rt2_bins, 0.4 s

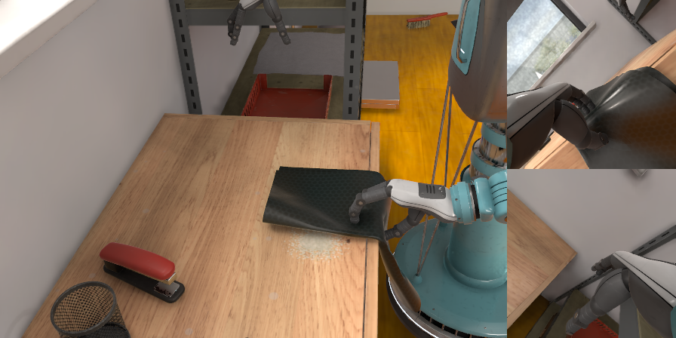R 565 41 962, 0 0 -100, 100 0 0, 96, tips 15 -12 123, 21 106 124, 4 106 125. L 307 425 796, 61 0 -79, -79 0 -61, 53, tips 15 -13 124, 21 -81 125, 4 -81 125. Camera 333 1090 1411, 20 -78 -60, -98 -20 -8

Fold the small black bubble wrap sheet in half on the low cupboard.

0 128 128 128 128 128 128 0 128 128 128 128 128 128 128 128 128 129 128 126 128 113 128 123 128 128 128 128 129 129 128 128 128
